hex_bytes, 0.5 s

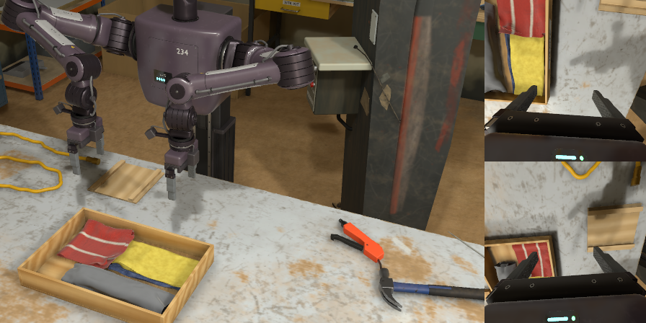R -413 926 1480, 0 100 0, 37 0 93, 110. L -133 926 1371, 0 100 0, 37 0 93, 110. Base. Camera 1114, 2 53 85, 100 -3 0

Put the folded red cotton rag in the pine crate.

done
